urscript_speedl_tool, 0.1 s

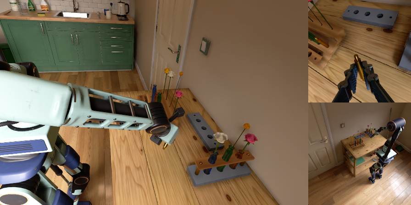R 107 525 487, 28 81 51, 81 8 -58, 15. Base. Camera 1491, 5 58 81, 100 -9 0

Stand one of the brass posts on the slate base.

speedl(in_tool([0.185, 0.008, 0.151, 0.07, 0.56, -0.15]), a=5)
rq_move(239)
set_base([0.000, 0.000, 0.00])
